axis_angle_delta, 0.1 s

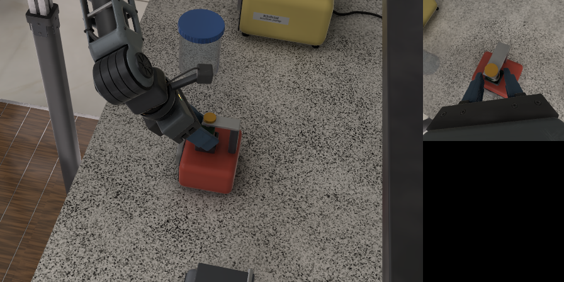R 355 657 111, -34 50 -79, 83 56 0, 45. Camera 1037 749 902, -64 -7 -76, -18 98 6

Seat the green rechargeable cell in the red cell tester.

position: 0.3 -0.5 0.8
